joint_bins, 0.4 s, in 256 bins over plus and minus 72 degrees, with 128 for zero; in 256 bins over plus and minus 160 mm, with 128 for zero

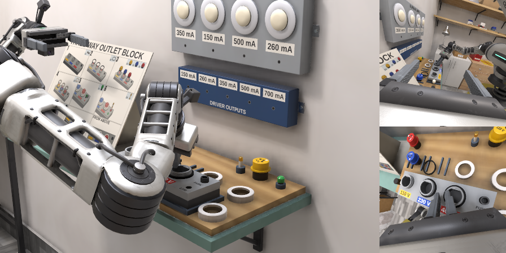R joints 26 62 -30 127 -110 67 19, 417 -193 91, 39 45 -80, 52 -83 -21, 13. L joints 21 41 11 109 -54 85 -46, 386 207 293, 8 -99 -7, -100 -8 1, 110. Torso joints 369. Camera -225 -1053 506, 60 74 -30, 78 -63 0

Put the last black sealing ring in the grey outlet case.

132 127 124 134 112 134 133 30 128 128 128 128 128 128 128 255 128
